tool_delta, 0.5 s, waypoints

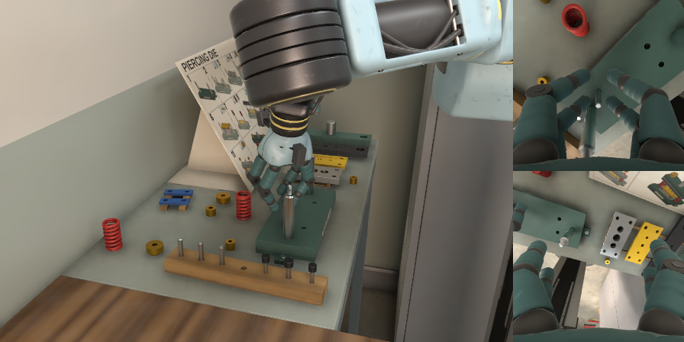R 88 257 934, 0 100 0, -2 0 100, 112, tips 19 -66 131, 19 66 131, -19 66 131, -19 -66 131. L 36 380 758, -10 98 18, 89 0 47, 18, tips 19 17 132, 19 -17 131, -19 -17 131, -19 17 131. Base. Camera 1273, 0 40 92, 100 1 0

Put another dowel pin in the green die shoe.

R500500500t500500500i500500500r500500500 L515468454498500510501t500500500i500500500m500500500r500500500 B500500500
